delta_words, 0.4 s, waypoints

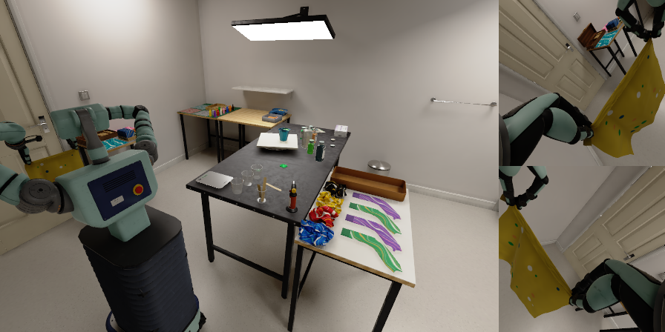R -953 483 1185, 0 100 0, -95 0 30, 0, tips 13 29 105, 18 40 105, 4 41 105. L -1054 484 1008, 0 100 0, 75 0 -66, 0, tips 12 -32 105, 18 -41 105, 4 -39 106. Base. Camera 1615, 0 45 89, 100 0 0

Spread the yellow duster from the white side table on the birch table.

R right 1 tipaway 0 open 1t504530485i497483491m500490494 L right 0t503470485i498518491m501509494 B570500500
